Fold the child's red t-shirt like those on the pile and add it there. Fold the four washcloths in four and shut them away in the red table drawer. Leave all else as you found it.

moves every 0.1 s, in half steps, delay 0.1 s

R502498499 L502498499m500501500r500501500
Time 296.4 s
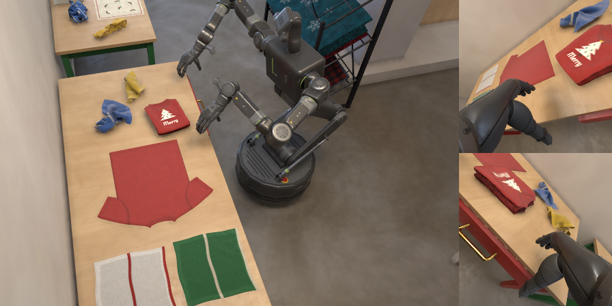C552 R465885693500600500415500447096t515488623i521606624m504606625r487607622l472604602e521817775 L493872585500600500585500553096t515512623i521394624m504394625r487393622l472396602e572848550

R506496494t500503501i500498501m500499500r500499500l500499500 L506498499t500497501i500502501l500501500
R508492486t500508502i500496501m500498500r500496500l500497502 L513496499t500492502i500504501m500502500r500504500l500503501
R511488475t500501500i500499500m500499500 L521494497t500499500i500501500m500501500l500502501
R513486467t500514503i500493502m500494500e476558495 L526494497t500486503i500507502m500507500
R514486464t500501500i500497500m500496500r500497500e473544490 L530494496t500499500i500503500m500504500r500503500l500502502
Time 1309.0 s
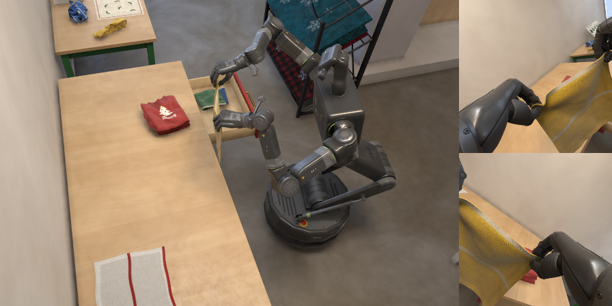C552 R501826605463593492410462479000t516542623i521556625m504553624r487550622l472552610e568805687 L506826545465589530590541486000t515457623i522446626m504444625r487451622l473449610e575856490

hold
hold
hold
hold
hold
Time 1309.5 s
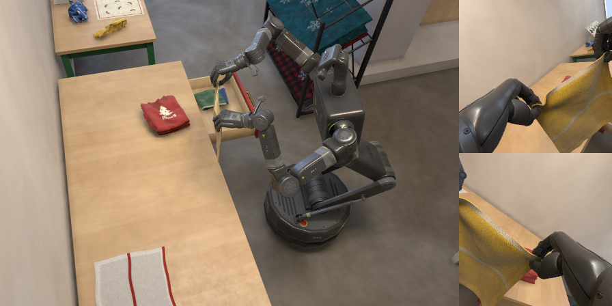C552 R501826605463593492410462479000t516542623i521556625m504553624r487550622l472552610e568805687 L506826545465589530590541486000t515457623i522446626m504444625r487451622l473449610e575856490

hold
hold
hold
hold
hold
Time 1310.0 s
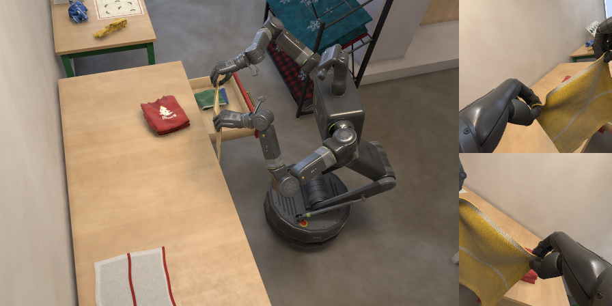C552 R501826605463593492410462479000t516542623i521556625m504553624r487550622l472552610e568805687 L506826545465589530590541486000t515457623i522446626m504444625r487451622l473449610e575856490

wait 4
B500504496
B499512490
B498521482
B497530475
B496538468
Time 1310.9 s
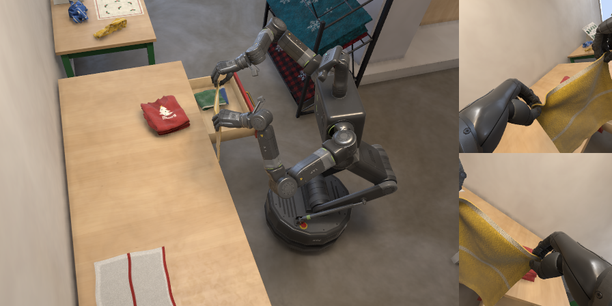C552 R503826604463593493409462484000t516542623i521556625m504553624r487550622l472552610e574805683 L506826544466589531590541482000t515457623i522446626m504444625r487451622l473449610e572856486

B496545462
B496551456
B496557450
B495562447
B495565444
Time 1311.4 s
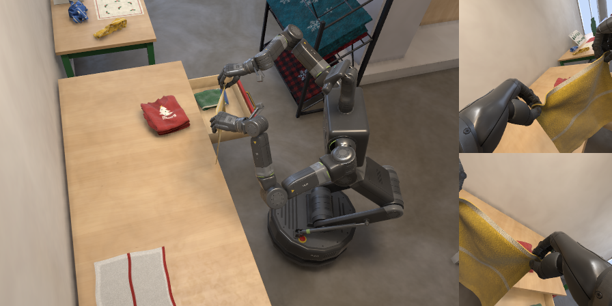C552 R511826601462593500407462499000t516542623i521556625m504553624r487550622l472552610e594805667 L503826541472589537585541467000t515457623i522446626m504444625r487451622l473449610e559856473

B495568441
B496570440
B496572439
B496570439
B495568441
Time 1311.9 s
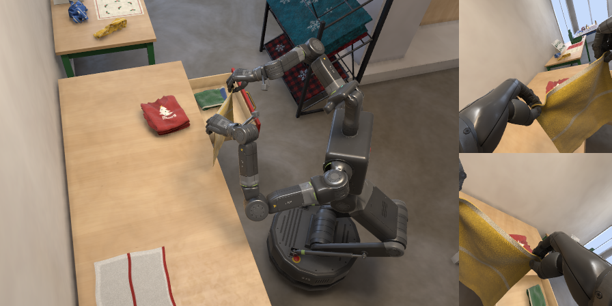C552 R520826594463593508409462520000t516542623i521556625m504553624r487550622l472552610e616805641 L500826538481589542576541449000t515457623i522446626m504444625r487451622l473449610e539856460

B495565444
B495561447
B496556452
B496551456
B497544462
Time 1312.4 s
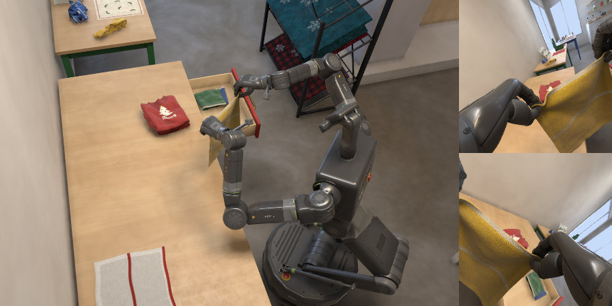C552 R527825588465593515414462535000t516542623i521556625m504553624r487550622l472552610e628805620 L496826536488589545566541437000t515457623i522446626m504444625r487451622l473449610e523856453

B497537468
B497529475
B498521482
B499511490
hold
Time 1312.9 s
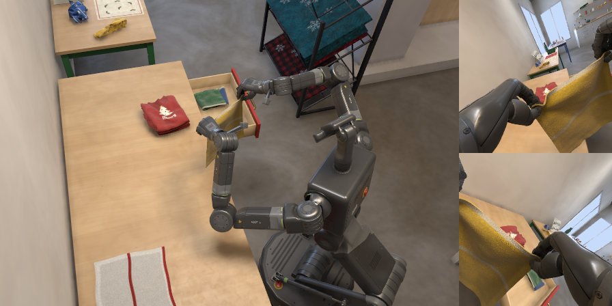C552 R529825584467593518418462543000t516542623i521556625m504553624r487550622l472552610e635805603 L494826535493589546559541430000t515457623i522446626m504444625r487451622l473449610e511856450

hold
hold
hold
hold
hold
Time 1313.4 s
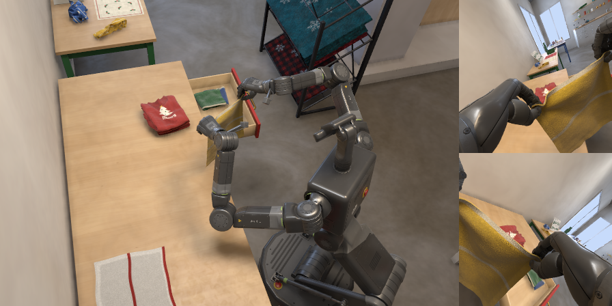C552 R530826585467593518418462543000t516542623i521556625m504553624r487550622l472552610e635805603 L495826536493589546559541430000t515457623i522446626m504444625r487451622l473449610e511856450

R502498499
hold
hold
hold
hold
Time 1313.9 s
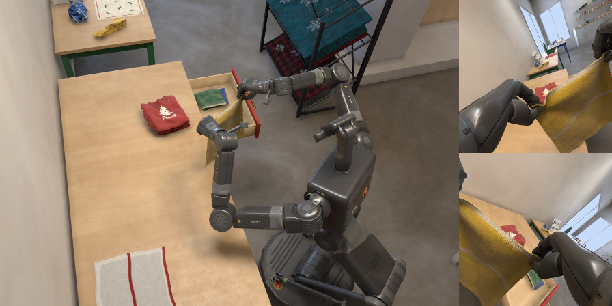C552 R530826585467593518418462543000t516542623i521556625m504553624r487550622l472552610e634805603 L494826536493589546559541430000t515457623i522446626m504444625r487451622l473449610e511856450

R488498491499502498500 L484498493500502500500
R471498482499506498500 L461498485499504498500
R451500468498510497500 L435500476496506498500
R440500461495514496500 L417502470496508498500
R435500457495514496500 L411502466496508498500
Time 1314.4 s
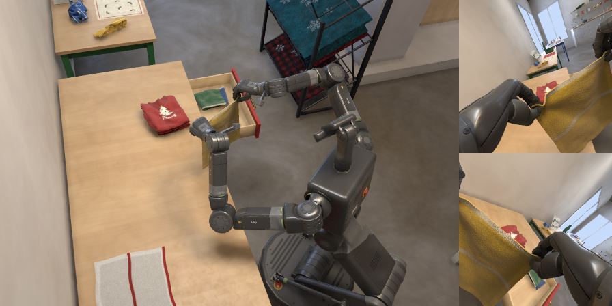C552 R523826581469593518420464548000t516542623i521556625m504553624r487550622l472552610e628804601 L486826533495590544557539428000t515457623i522446626m504444625r487451622l473449610e511855448

R439500455495514496500e420482447 L414504467496510498500
R446502455498514497500e429484446 L422502469496510498500
R450502455498516497500e428486440 L427502473496508498500
R456504456497516495500e437494444 L432506475495508499500
R459504457495514496500e442496444 L436506477495508499500
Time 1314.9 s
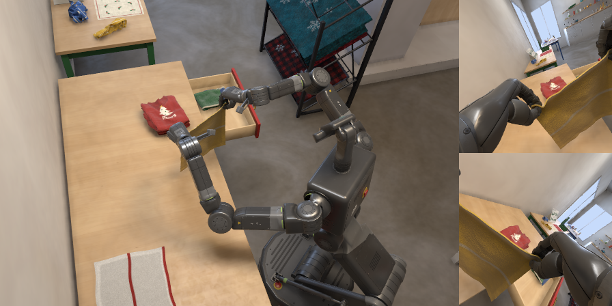C552 R507827569476595518426470560000t516542623i521556625m504553624r487550622l472552610e606799585 L464828525502591541552534422000t515457623i522446626m504444625r487451622l473449610e509849446

R463504457495514496500 L441506479495510499500
R469506458495514496500 L446506483495508499500
R475506457495514496500 L453506483496508498500
R478508458495514496500 L459508485496508498500
R483508459495516496500 L464508486495510499500
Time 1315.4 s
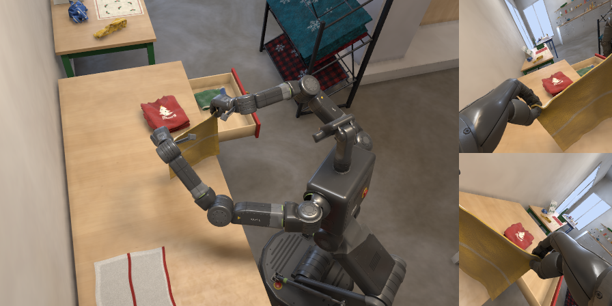C552 R499829558483597517432476569000t516542623i521556625m504553624r487550622l472552610e594799572 L450830520507593537546530417000t515457623i522446626m504444625r487451622l473449610e508840449

R488508460497516495500 L468508489496508500500
R494508462497514495500 L474508492496508500500
R498508462495514496500t502516493 L483508494495508499500
R504508463495514496500 L491508496495508499500
R508508463495512496500 L497508495495508499500
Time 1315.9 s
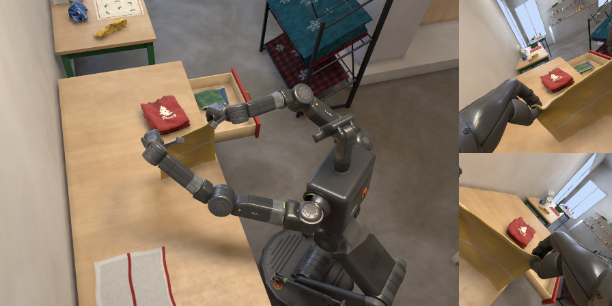C552 R497832549488598515440481578000t516542623i521556625m504553624r487550622l472552610e588800562 L444833518511594533541526412000t515457623i522446626m504444625r487451622l473449610e509831453

R515510461495508496500 L507512489495504499500
R521512460e492498482 L515510478495502499500
R526514457496500498500e496496489 L523514464495500499500
R528514453495500496500 L528512453495500499500
R528516453495500496500 L532518444494500497500
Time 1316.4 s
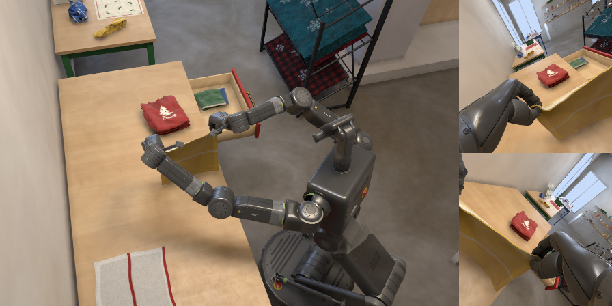C552 R501836538492599512443486581000t516542623i521556625m504553624r487550622l472552610e586800556 L447837511513595528539521410000t515457623i522446626m504444625r487451622l473449610e508835449

R528518453495500496500 L532518444495500496500
R528520456494500497500 L531518450495500496500
R527520459494500497500 L529520455494500497500
R525522460495500496500 L526522457494500497500
R525524460495500496500 L524524458494500497500
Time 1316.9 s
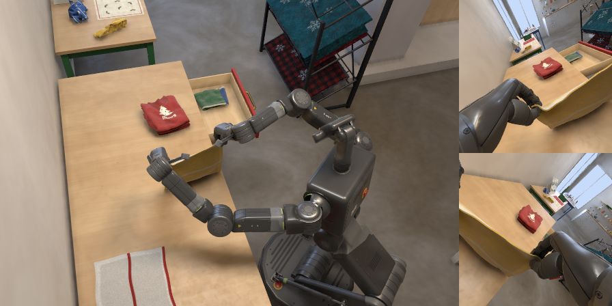C552 R507840528495600508443491582000t516542623i521556625m504553624r487550622l472552610e585802555 L453842500516596524539516409000t515457623i522446626m504444625r487451622l473449610e508844439

R522528459495500496500e492508486 L523526461494500497500
R523528461 L523526461494502497500
R523530464496500498500 L523530464494502497500
R523532464494500497500 L523530464494500497500
R521532465494500497500 L521532465494500497500
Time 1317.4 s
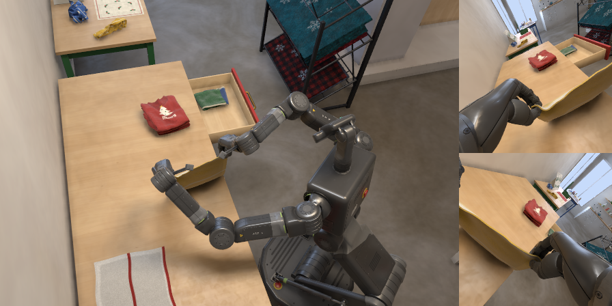C552 R512848518497600505443495582000t516542623i521556625m504553624r487550622l472552610e583803553 L458849490518597519539511409000t515457623i522446626m504444625r487451622l473449610e510851430

R521530465495500496500 L521530465495500499500
R521532465496500498500 L521532465495500499500
R521534465496500498500 L521532465496500498500
R522534466496500498500 L520534467496500498500
R521534469496500498500 L520536467495500499500
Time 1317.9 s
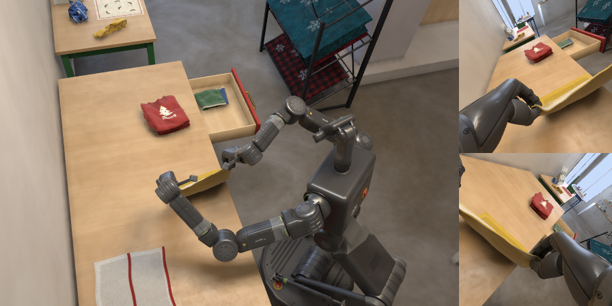C552 R516857509500600501443499582000t516542623i521556625m504553624r487550622l472552610e581808551 L462858481520597515540506408000t515457623i522446626m504444625r487451622l473449610e513858421

R520536470496498498500e490514483 L520536467495500499500
R519538468496498498500 L520536467495500499500
R519538468496500498500 L519536468496500498500
R520540470496500498500 L518538471496500498500
R515532478496500498500 L515532478496500498500
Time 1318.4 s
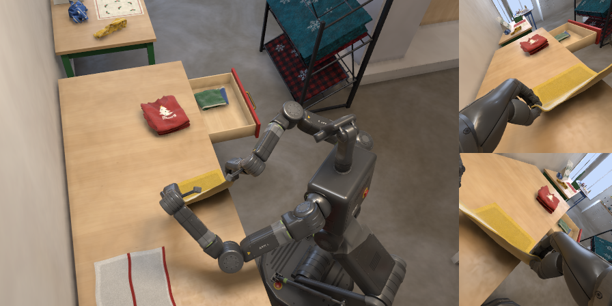C552 R521866501502600498442503582000t516542623i521556625m504553624r487550622l472552610e578812548 L467868473521597511540502408000t515457623i522446626m504444625r487451622l473449610e518863412

R512524484 L512522484
R508510493 L508510490
R505502497
L503498501500502500500
hold
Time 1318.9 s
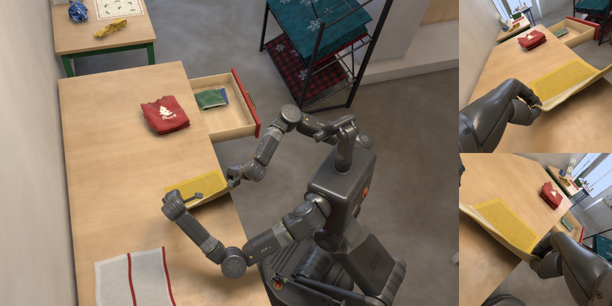C552 R522871498503600496442505581000t516542623i521556625m504553624r487550622l472552610e577815547 L468872470522597510540500408000t515457623i522446626m504444625r487451622l473449610e521865408

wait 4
R504498502 L504496502
hold
hold
L503496501
hold
hold
R501498509497502499500 L500498507497500502500
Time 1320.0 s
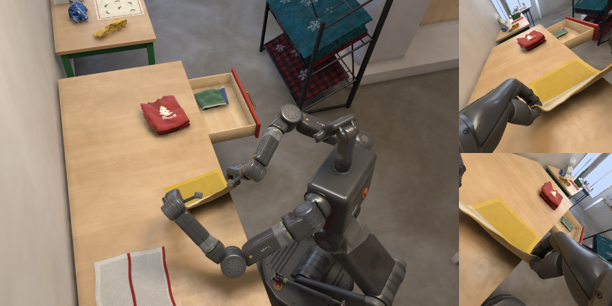C552 R522871498503600496442505581000t516542623i521556625m504553624r487550622l472552610e577815547 L468872470522597510539500408000t515457623i522446626m504444625r487451622l473449610e521865408

R497502515496502498500 L496500516493500504500
R492506526494502497500 L491504528490502506500
R487508533493502495500 L488506535488504507500
R484510537493502495500 L486508536486504508500
R486510536493502495500 L486508536484504509500
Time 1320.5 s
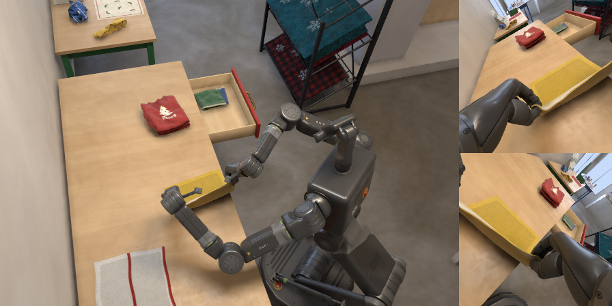C552 R520872503506599492444510582000t516542623i521556625m504553624r487550622l472552610e578818552 L466873476519598503538495407000t515457623i522446626m504444625r487451622l473449610e517864415

R487512533493502495500 L488510535484504509500
R487512533493502495500 L488508535487504510500
R488514535493502495500 L488512535487502510500
R487514533493502495500 L488512535485502511500
R487514533493504495500e501512513 L488512535484504509500
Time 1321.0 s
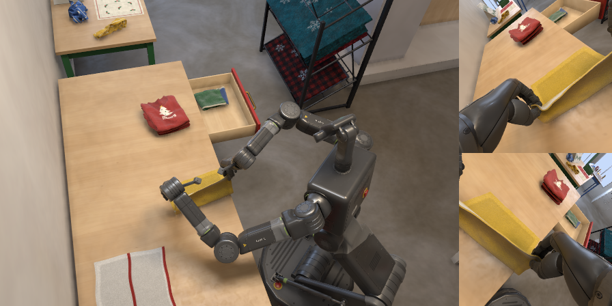C552 R516876511510598485446518582000t516542623i521556625m504553624r487550622l472552610e579822557 L462877484511599490536487408000t515457623i522446626m504444625r487451622l473449610e514862423

R487516533493502495500e504508514 L488512535486504508500
R487516533494502497500e504512514 L487516533489502504500
R489514532494502497500 L488514530492500502500
R489518529494502497500 L489518529493500500500
R489518529494500497500 L488516530495500499500
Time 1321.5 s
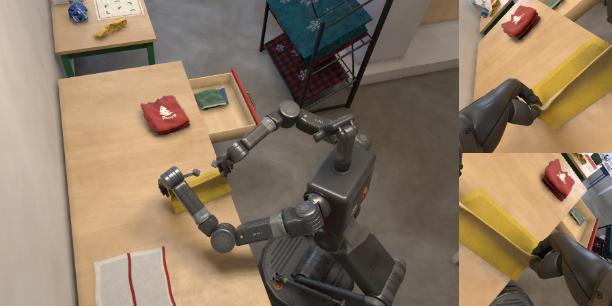C552 R512880519514597479448525582000t516542623i521556625m504553624r487550622l472552610e580825561 L458881491507598480535479409000t515457623i522446626m504444625r487451622l473449610e512861433

R489520529494500497500 L488518530495498499500
R489522529495500496500 L488520530495498499500
R489524529495502496500 L489522529494500497500
R489524529495502499500 L487522529492500498500
R489524529495500499500 L488522528493500500500
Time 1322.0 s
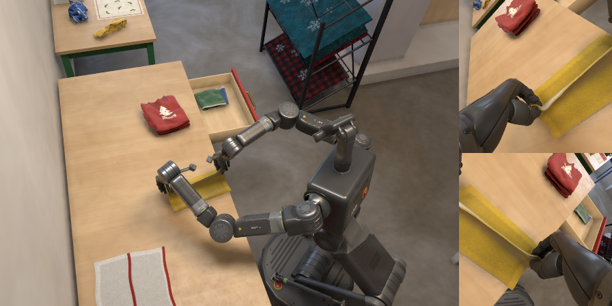C552 R509886526517595474450531581000t516542623i521556625m504553624r487550622l472552610e580830563 L454887499510596475534473410000t515457623i522446626m504444625r487451622l473449610e511858443

R489526529494500497500 L488522528493498500500
R490526527495500496500 L490524527495498499500
R492526526494502497500 L489524525495500499500
R493522520 L492522521496500500500
R497516518497502499500 L496514516496500500500
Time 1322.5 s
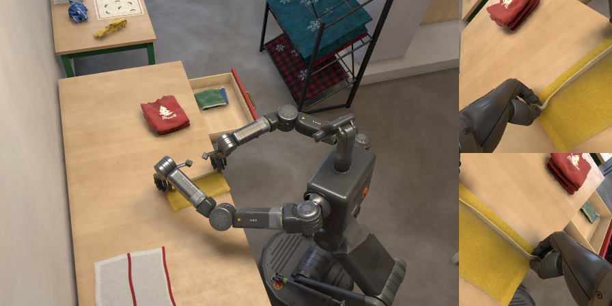C552 R506892531519593470451536579000t516542623i521556625m504553624r487550622l472552610e580834563 L451893504512595470535468412000t515457623i522446626m504444625r487451622l473449610e511856451

R501508509499500498500 L498506508i498513495
R502500503 L501500502
hold
Lm500505498
hold
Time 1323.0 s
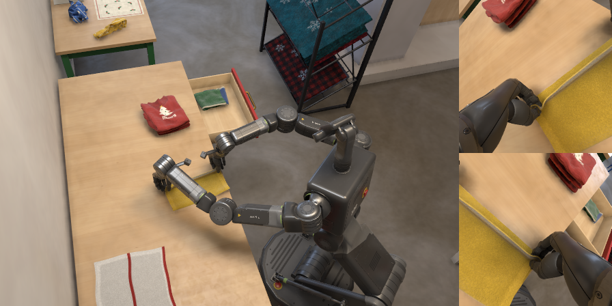C552 R505895533520593468452538579000t516542623i521556625m504553624r487550622l472552610e580835563 L450895506512594468535466413000t515457623i521446626m504445625r487451622l473449610e512855455

hold
R502498503t501514494i499489496r500501500 L502496503500500500500t502486494i499512495r500499500
R501496506t500506498i500495498m500500499r500504500l500504500 L500496504t501494498i500506497m500502499r500496500l500496500
R500496507t500495501i500502500m500505501r500508500l500509500 L500494507t501505501i500497499m500497500r500490500l500493500
R500494507t499493502i500503500m500505501r500508500l500507500 L500494504500500500500t500507502i500496500m500497501r500492500l500494500
R501492506t499487502i500507500m500509501r500508500l500507500 L501492506t500513502i499492500m501492501r500490500l500494500
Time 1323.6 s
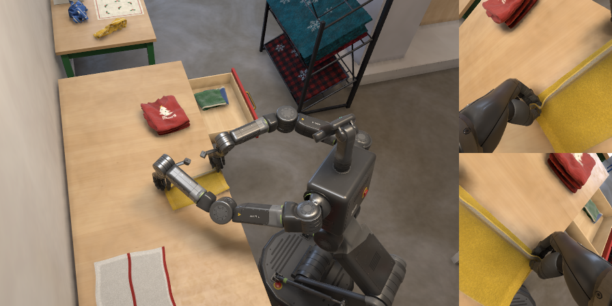C552 R505895534520593468452537579001t516541623i521557625m504556625r487555622l472557610e580835563 L450895507512594468535466413000t515459623i521444625m504443625r487445622l473444609e512853457

R500492504t499493501i500504500m500503500r500504500 L501492506t500507501i500496500m500497501r500497500l500495500
R500492504t500492500i500507500m500507500r500507500l500507500 L501492506t500508500i500493500m500494500r500493500l500493500
R500492504t500499500i500501500m500501500r500503500l500504500 L501492506t500501500i500499500m500499500r500498500
R500490507t500495500i500505500m500506500r500507500l500507500 L501492506t500505500i500494500m500494500r500493500l500492500
R500490507t500498500i500502500m500502500r500503500l500503500 L501490509t500502500i500498500m500498500r500498500l500496500
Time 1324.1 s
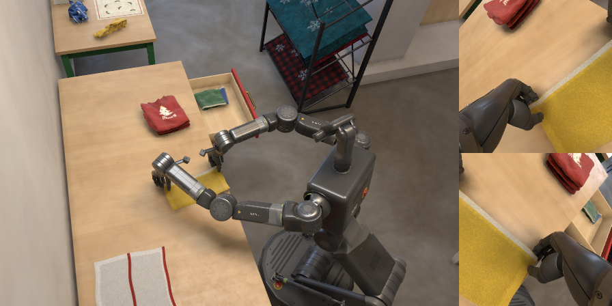C552 R504893536520593468452537579019t515530625i521564625m504564625r487564622l473566610e580835563 L449894509513594468535466413018t515470624i521437625m504436625r487436622l472435610e512851459

R500490507t500494500i500506500m500506500r500506500l500506500 L501488509t500506500i500494500m500494500r500494500l500493500
R500490507t500498500i500502500m500502500r500501500l500502500 L501486506t500502500i500499500m500499500r500499500l500499500
R500486507t500494500i500506500m500506500r500505500l500506500 L500484504t500506500i500494500m500494500r500494500l500494500
R502482503501500502500t500498500i500502500m500502500r500502500l500502500 L502484503t500502500i500499500m500499500r500499500l500499500
R504474500506498506500t501496500i500504500m500504500r500504500l500504500e499478503 L503474501506498503500t500505500i500495500m500496500r500496500l500496500
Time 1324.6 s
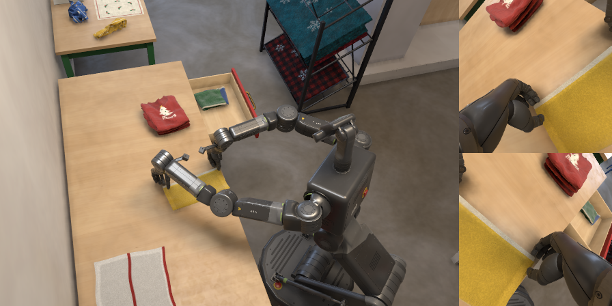C552 R503891537520593468452537579032t514524625i521570625m504570625r487570622l473573610e580833563 L448891510513594468535466413031t515476624i521430625m504430626r487430622l472428610e512848462

R507462496512498509500m500501500l500501500 L507462496512494505500t500502500i500499500m500499500r500499500l500499500
R507448492516496512500t500497500i500503500m500502500r500503500l500502500 L507448492516492507500t501503500i500497500m500497500r500497500l500497500
R507438489518496511500t500498500m500502500l500502500 L508440490516494507500
R508438490518496511500t500498500r500502500 L509438488516494507500t500502500i500498500m500498500r500498500l500497500
R508442493516496512500 L509440488516492507500e494500462
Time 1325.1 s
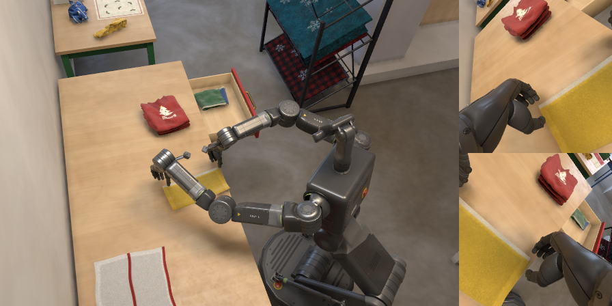C552 R504882536514596478448526581038t515520625i521574625m504573625r487574622l473576610e581826564 L449882510510597478539476411037t515479624i521427625m504427626r487427622l472425610e511851454

R508450498514488513500 L510444489514488508500t500501500
R509454504512480512500 L515450489515484510500
R513460511511476510500 L523456489515480510500
R516462519509474511500 L528456488516480512500
R517464525510474513500 L534456487514480513500
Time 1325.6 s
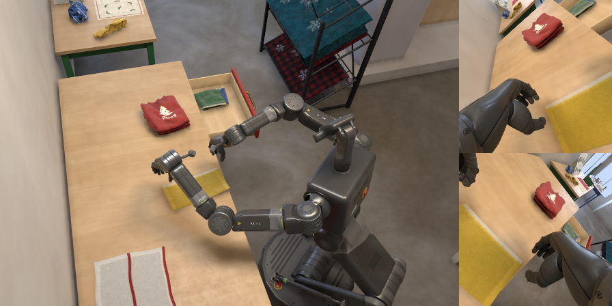C552 R505869537506600492435510575040t515519625i521574625m504574625r487575622l473577610e585818570 L452869507503600492552492415039t515480624i521426626m504426626r487426622l472423610e510856441

R521464532510474513500e536474546 L540458486514480513500
R524468537512474512500 L548460486515480510500
R527470542511474510500 L552460486515480510500
R527472547509474511500 L556462486515482510500
R529474553509474511500 L561464485513482511500
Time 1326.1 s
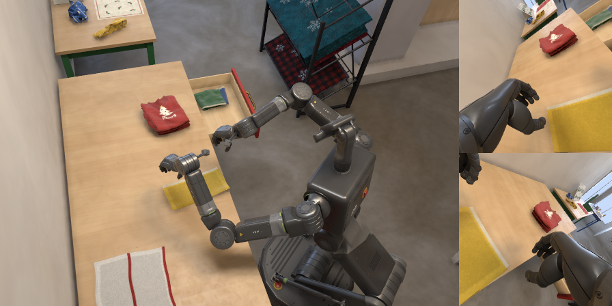C552 R510862546497600501419497559040t515519625i521574625m504574625r487575622l473577610e596813582 L462859504493600505566508425039t515481624i521426626m504426626r487426622l472423610e513861430

R530478559510474513500 L564468483513480511500
R529482557509476511500 L563470484513480511500
R521488536507486508500 L543480491510488506500
R510494517502494503500
hold
